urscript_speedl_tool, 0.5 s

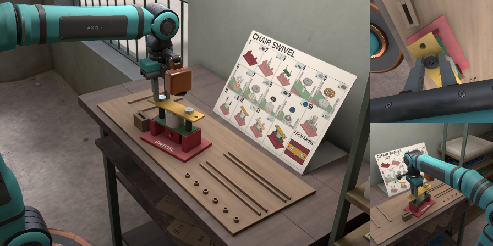R -65 607 1155, 0 100 0, 87 0 49, 25. Camera 757, 0 52 86, 100 0 0

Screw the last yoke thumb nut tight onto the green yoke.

speedl(in_tool([0.000, 0.000, 0.001, 0.00, 0.00, 1.90]), a=5)
rq_move(221)
